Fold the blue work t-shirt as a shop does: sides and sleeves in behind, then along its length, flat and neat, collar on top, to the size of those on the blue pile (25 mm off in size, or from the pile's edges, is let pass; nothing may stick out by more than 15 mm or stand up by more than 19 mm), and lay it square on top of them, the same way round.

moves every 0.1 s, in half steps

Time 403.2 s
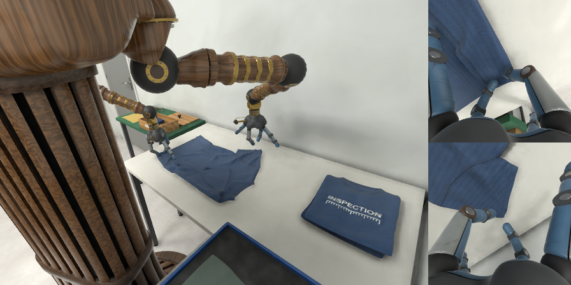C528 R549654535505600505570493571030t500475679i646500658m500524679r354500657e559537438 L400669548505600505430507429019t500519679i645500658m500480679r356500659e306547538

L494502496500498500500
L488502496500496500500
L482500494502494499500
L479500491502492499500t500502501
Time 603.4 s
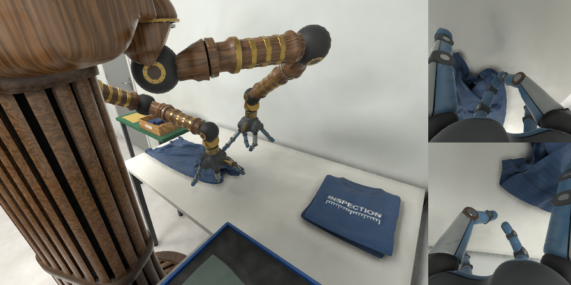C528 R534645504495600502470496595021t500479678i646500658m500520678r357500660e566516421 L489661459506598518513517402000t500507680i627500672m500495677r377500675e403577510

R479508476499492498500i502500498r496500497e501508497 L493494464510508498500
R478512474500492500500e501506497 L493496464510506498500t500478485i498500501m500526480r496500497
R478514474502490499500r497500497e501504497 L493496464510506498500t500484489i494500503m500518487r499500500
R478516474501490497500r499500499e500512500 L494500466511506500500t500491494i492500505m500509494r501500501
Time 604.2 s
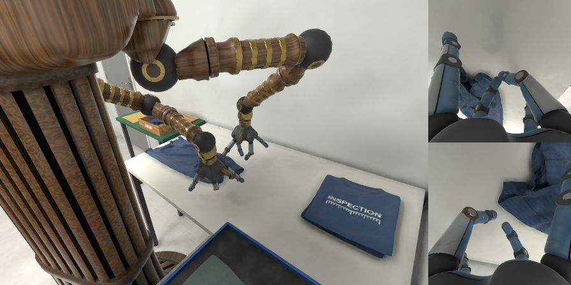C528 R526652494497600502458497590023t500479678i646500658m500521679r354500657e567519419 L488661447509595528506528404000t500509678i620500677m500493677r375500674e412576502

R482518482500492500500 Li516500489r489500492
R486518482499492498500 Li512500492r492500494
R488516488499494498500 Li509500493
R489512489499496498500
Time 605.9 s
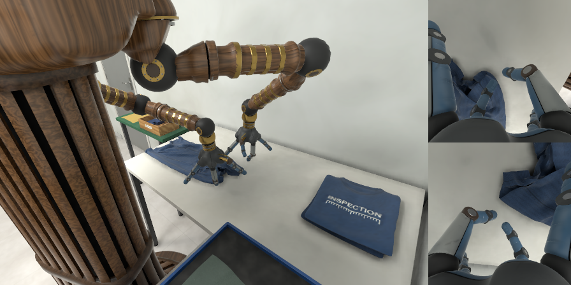C528 R531657499493600503469495595023t500479678i646500658m500521679r354500657e567525419 L487660457508600501505500400024t500522679i641500662m500478679r355500658e397578514

R516496517501512502500 L499508524481500501500t500499500i505500496
R512496512501510502500e498504510 L500514526484502502500t500499500r499500499
R505498507e498502510 L500520522487500501500i503500497
R501498502e499506503 L499522513491500499500t500499500m500501500
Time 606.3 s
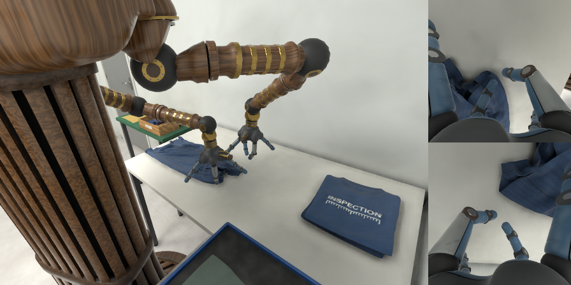C528 R533657502492600503474495597023t500479678i646500658m500521679r354500657e566525419 L488664462506599489505489401022t500521679i645500658m500479679r353500657e391580515

L497522503t500499500
L498520501500500500500
L497518499
L497514497
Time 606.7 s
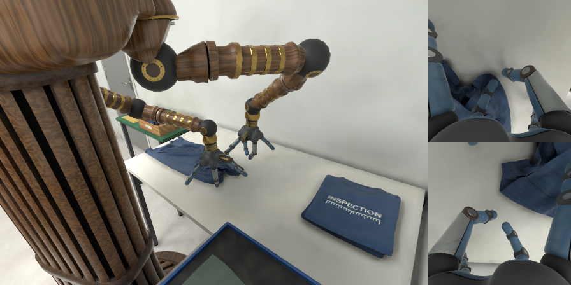C528 R533656502492600503474495596023t500479678i646500658m500521679r354500657e566525419 L488669462506599488505488401020t500520679i646500658m500480678r354500657e390582514

L497508493
R495498498 L498502486
R491500495502502499500 L498500479m501499501e511498495
R486500493 L496500476m501498502e513498495
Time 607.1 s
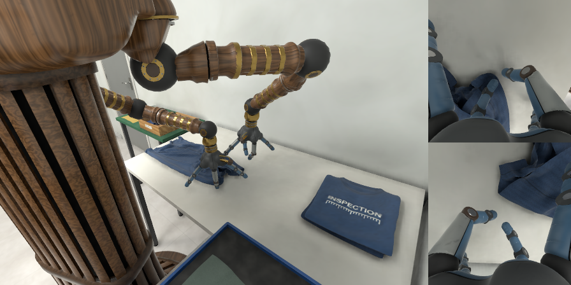C528 R533657501492600504475494597023t500479678i646500658m500521679r354500657e567525419 L488669459506599488505488401019t500520679i646500658m500481678r354500657e391583513

R479502491504502500500 L497500471
R474502489504504500500 L496500469m500498502
R473504487504506500500 L496502469
R473504487504504500500 L498502468
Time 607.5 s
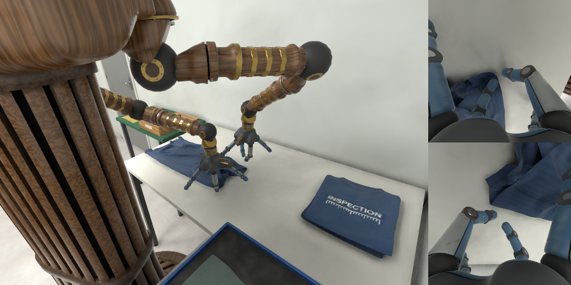C528 R528658499492599507478492597023t500479678i646500658m500521679r354500657e567527416 L487669454506599488505488401019t500520679i646500658m501481679r354500657e393583512

R476504488504504498500 L497502471m499497502
R476502488504504498500 L497502473
R478502490504504500500e500506496 L497502477
R482500492504504500500 L497502482e509500496
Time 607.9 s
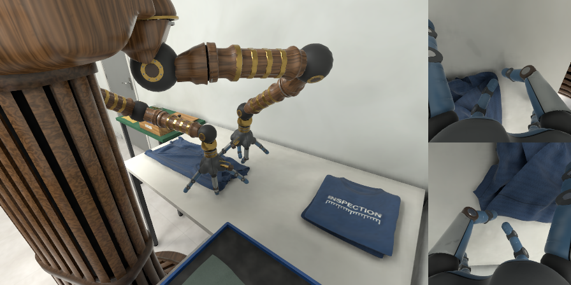C528 R523659497493599511481488597023t500479678i646500658m500521679r354500657e567528415 L487669449506599489505488401019t500520679i646500658m500481679r354500657e394585510

L497502488
R495498498 Lm500496501
hold
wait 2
R500502500 L497494497503502501500t500501500m500495502
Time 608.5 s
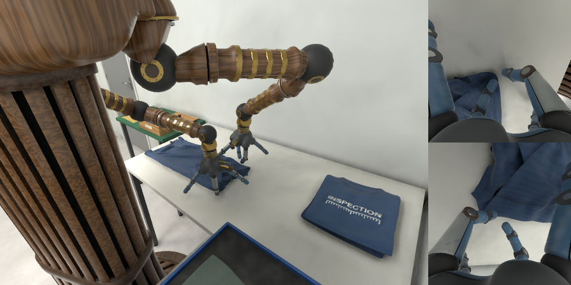C528 R522659497493599511481488597023t500479678i646500658m500521679r354500657e567528414 L487669448506599489505488401020t500520679i646500658m500480678r354500657e395584510

R503504501 L497486499504506500500t500505500m500491502
R505506502 L498480501504508500500m499490502
R506506504 L497478503507508501500t500504500m500495500
R504508505 L496482506510510502500m500501499
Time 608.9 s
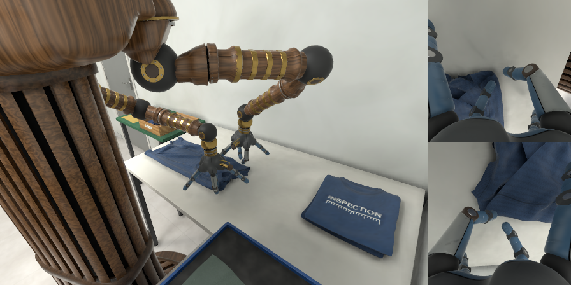C528 R524660498493599511482488598023t500479678i646500658m500521679r354500657e567529414 L487666448505599491500491400033t500524679i646500658m500472680r354500657e397582510

R506510504 L495486509510512502500
R505512502 L494494511510514504500m500503499
R503512501 L493502514513516505500e524474501
R502512499 L493506514510514504500
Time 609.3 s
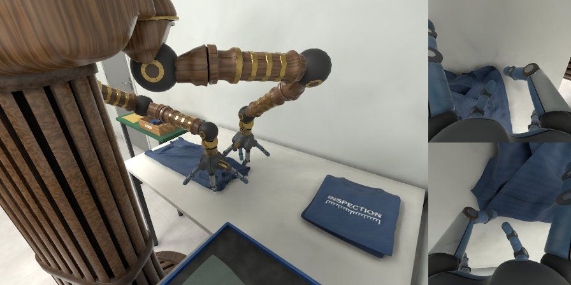C528 R525663499493599511481488598023t500479678i646500658m500521679r354500657e567532415 L486665452502600500489501401031t500525679i646500658m500474679r354500657e401577511

R501512497 L494506511507510501500
R497512497 L495510504504506500500
R497512497 L496514500504504500500
R497512499 L497516499
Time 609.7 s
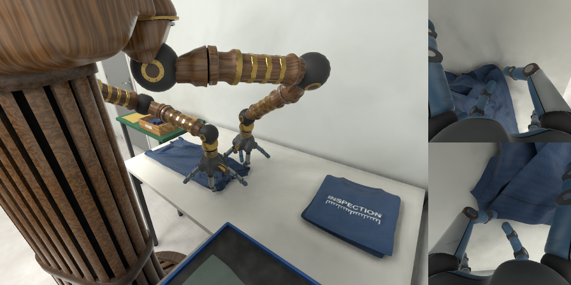C528 R525667499493599511481488598023t500479678i646500658m500521679r354500657e566534415 L486667453501600505483505402031t500525679i646500658m500474679r354500657e402576510

R499512498 L499514498
R499510498 L497514499
R497506499 L497512499
R497502499 L497506499
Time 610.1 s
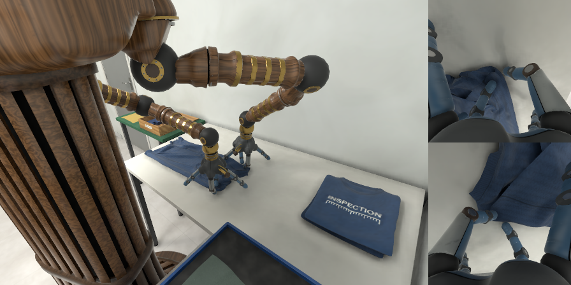C528 R526669499493599511482488598022t500479678i646500658m500521679r354500657e566536415 L486670454501600505483505402030t500525679i646500658m500475678r354500657e402578509

Rt500499501 L497504497500502500500
hold
Rt500498501 L497504497500500500500
hold
Lt500498501m501502501
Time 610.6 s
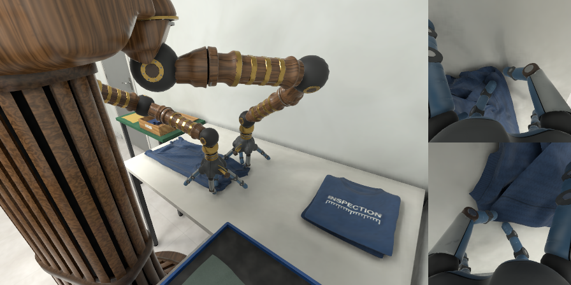C528 R526669499493599511482488598022t500479678i646500658m500521679r354500657e566536416 L486670453501600505482506402030t500524679i646500658m500475678r354500657e403578509

Rt500497502 L497504497500500500500t500496500m500504500
L497504499502500499500t500495500
L497506499t500495500m500504500
Rt500497502 L497504497502500499500t500496500m500504500
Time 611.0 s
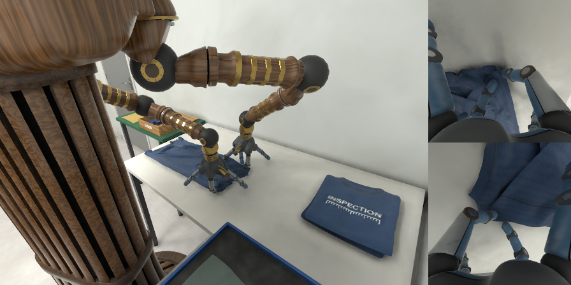C528 R526669499493599511482488598022t500479679i646500658m500521679r354500657e566536416 L486670453501600506482507402019t500518679i646500658m500479678r354500657e403578509

L497504497504500498500t500496501m500503501
L497506499t500495500m500504500
L496506500503500501500t500496500m501504500
Rt500496501 L496506500503500501500t500495500m501500500
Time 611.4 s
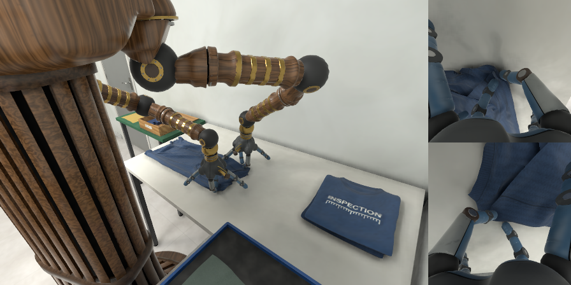C528 R526669499493599511482488598022t500479679i646500658m500521679r354500657e566536416 L486670454502600509482509402010t500513679i646500658m500483678r354500657e403578509

R497502499 L497506497502500499500t500496500
L497506497502500499500t500496500
Rt500496502 Lt500496500
Lt500496500
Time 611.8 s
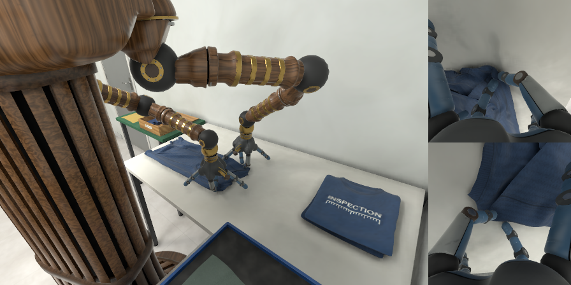C528 R526669499493599511482488598023t500478678i646500658m500521679r354500657e566536416 L486670453502599510482510402006t500507678i646500658m500482678r354500657e404577508

Lt500496501
Lt500495502
Lt500494499m500505498r501500501
Lt500489491i494500505m500519490r505500505
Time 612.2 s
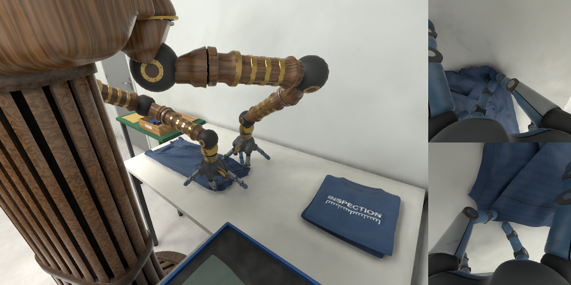C528 R526669499493599511482488598023t500478679i646500658m500521679r354500657e566536416 L486670453502599510482510402001t500502680i646500658m500481679r354500657e404577508

Rt500496502 Lt500481484i492500506m500531481r507500506
Lt500479483i492500506m500533478r507500506
Li492500506r510500508
Li492500506r507500505
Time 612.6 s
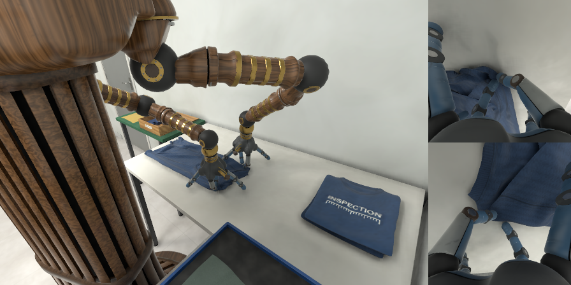C528 R526669499493599511482488598023t500478679i646500658m500521679r354500657e566536416 L486670453502599510482510402000t500503678i636500665m500484677r365500667e404578508

Li492500505r506500504
Li492500505
L496500500i492500505r504500503
L496494500502500499500i492500505r505500503e507492501
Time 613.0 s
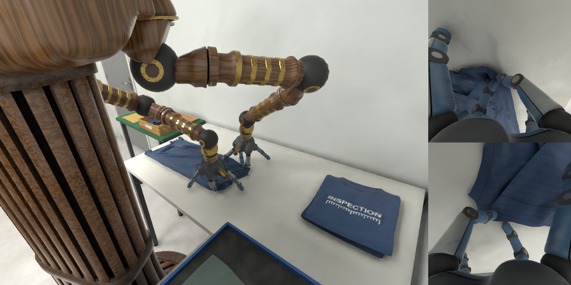C528 R526669499493599511482488598023t500478679i646500658m500521679r354500657e566536416 L486670453502599510482510402000t500503678i626500671m500485677r370500671e404578508

L497488499i492500505
L498482496502500499500i491500504r501500500
R498502496 L498476496504500500500i493500503r502500501
R501502493 L498476496504500500500i495500502r503500502
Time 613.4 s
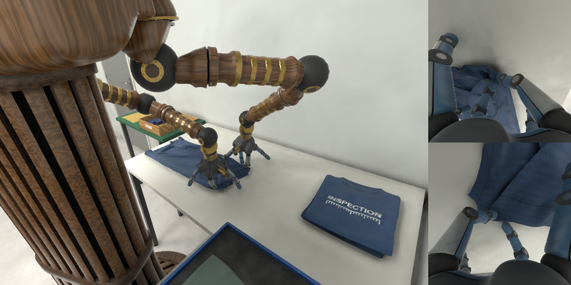C528 R526669499493599511482488598023t500478679i646500658m500521679r354500657e566536416 L486666453503599513482513402000t500503678i617500676m500485677r374500673e405575509

R504502490 L500476496504500498500r505500502
R508502488 L500476494504500498500r503500501
R510502487t500495503e501498493 L501476493506500500500
R511502485e501496493 L501480493506500500500r504500502
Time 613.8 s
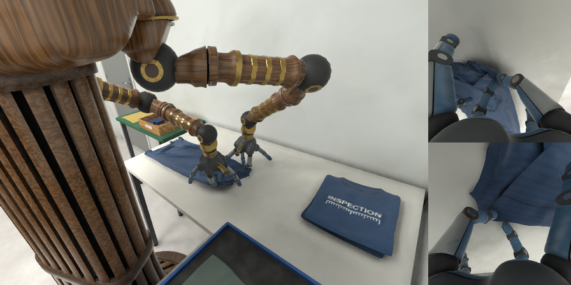C528 R528669497493599511481488598023t500479679i646500658m500521679r354500657e566535414 L486662452503599516482516403000t500503678i616500677m500485677r379500675e407573509

R511502485 L502482490504500500500r505500502
R511502485 L504482490504500500500
R513502484 L507484486506500500500r503500501e524486490
R513502484 L510486483506500498500
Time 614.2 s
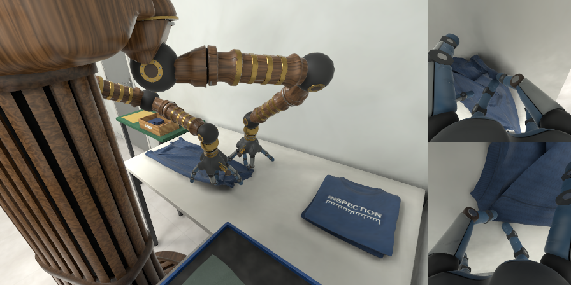C528 R531669494493599511481488597022t500479679i646500658m500521679r354500657e567534411 L488658450504598520483520404000t500503678i616500677m500485677r384500677e411571507

R511502485 L509488481506500498500
R510502487t500494502e500512480 L510488483
R508502488e500520474 L509492485504500500500
R506502489e498526475 L507494486
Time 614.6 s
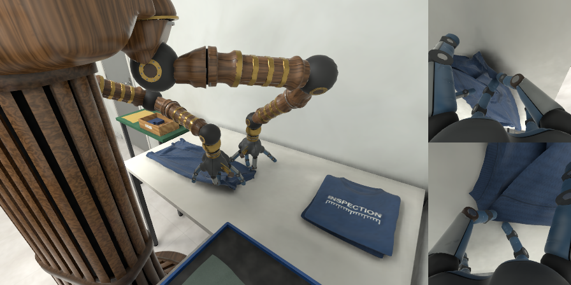C528 R533669491493599511481488598024t500478679i646500658m500521679r354500657e567535406 L490656447504597523483524404000t500503678i616500677m500485677r384500677e415570504

Re498520486 L504496490502500499500
R500502496
hold
hold
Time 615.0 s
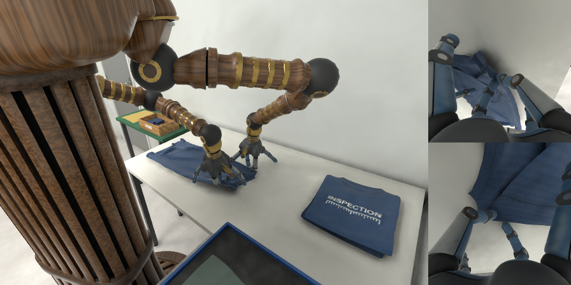C528 R534669491493599511481488598024t500477679i646500658m500521679r354500657e567537404 L491656446504597524483524404000t500504678i616500677m500485677r384500677e416569503

hold
Rt500496502
L497500499
L497504499
Rt500496502 L498510496
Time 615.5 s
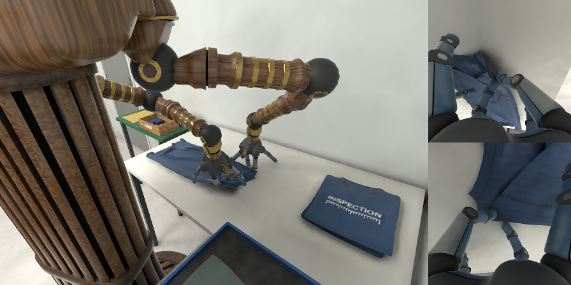C528 R534669491493599511481488598024t500478679i646500658m500521679r354500657e567537404 L491656446504597524483524404000t500504678i616500677m500485677r384500677e416570503

L498514494497500499500
L498516494496500500500
L497520497494500500500
Rt500497502 L497522497492500501500
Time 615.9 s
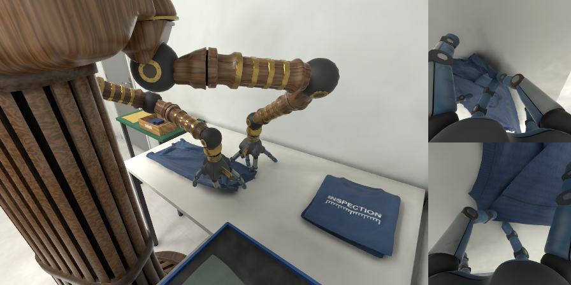C528 R534669491493599511481488598024t500478679i646500658m500521679r354500657e567537404 L491661445504598520483520404000t500504678i616500677m500485677r384500677e415572502

L497522497490500502500e492510501
L497520499490500502500e490508502
L498518501489500500500e486512504
L497518499487500501500e484514504
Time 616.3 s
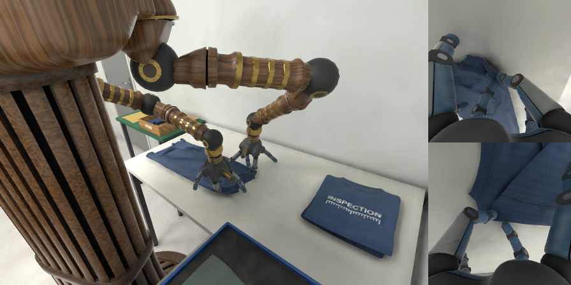C528 R534669491493599511481488598023t500478679i646500658m500521679r354500657e567537404 L491666444502599512482512402000t500504678i616500677m500485677r384500677e412575503

L497514497489500500500
L497510499492500501500
hold
hold
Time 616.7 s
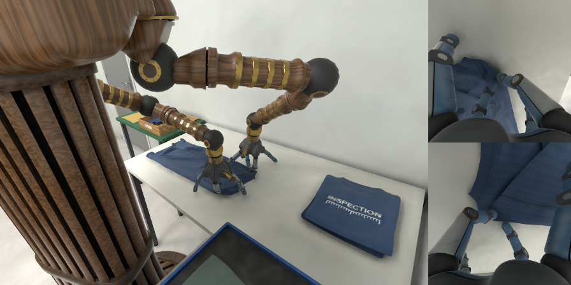C528 R534669491493599511481488598023t500478679i646500658m500521679r354500657e567537404 L491668444501600507482507402000t500504678i616500677m500485677r384500677e410577503

Rt500496501 L497498499
L497500499497500499500t500482487i504500499m500526483r497500499
L497500497494500500500t500497494i514500493m500513492r485500492
R497502499 L496500495494500500500t500511499i522500487m500498500r477500486
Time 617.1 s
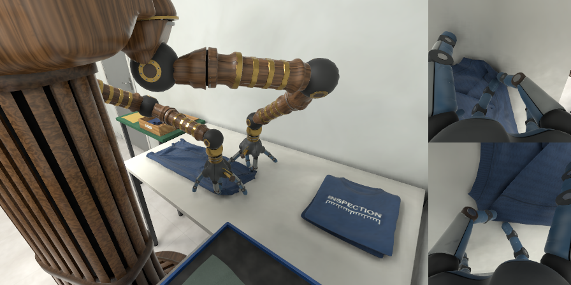C528 R534669491493599511481488598024t500478679i646500658m500521679r354500657e567537404 L490668444501600504482504402000t500506678i623500674m500487676r376500673e409577504

L498500494494500500500t500517502m500493502r478500486
Rt500497502 L498500494494500500500t500516501i516500489m501490504r484500489
L498498494494500502500t500509501i512500491m501493503r490500492
L495500489492500501500t500502500
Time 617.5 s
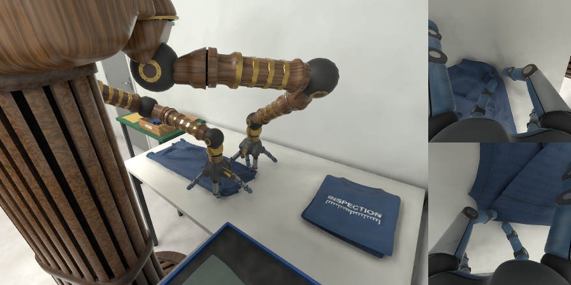C528 R534669491493599511481488598023t500478679i646500658m500521679r354500657e567537404 L490668442500600500482500402024t500522679i644500659m500479679r356500659e408578504

L496500484492500501500t500499500m499500500
L496500480492500501500m500501500r497500497
L494498476492500501500t500499500
L491498473492500501500e500504496
